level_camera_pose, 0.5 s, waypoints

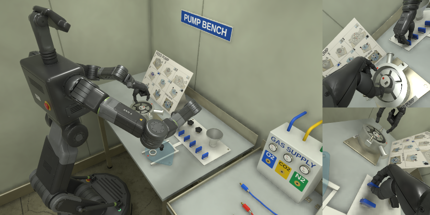R 86 873 1009, -1 100 1, -53 -1 85, 4, tips 15 35 124, 24 54 126, 7 55 125, -10 40 65, -21 39 59. L -115 777 1136, 2 100 -1, -91 2 -41, 34, tips 15 -13 124, 15 -81 126, 6 -43 73, -10 -41 64, -22 -40 57. Base. Camera 910, 0 59 81, 100 0 0
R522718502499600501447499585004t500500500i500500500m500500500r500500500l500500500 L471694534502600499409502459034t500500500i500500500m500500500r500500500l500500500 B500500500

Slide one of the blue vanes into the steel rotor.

R522714502500600500446500584000t502517494i498490496m499493497r500500495l501500495 L477669541529595506416529455033t499499500m500500501r500500502l500500501 B501501500
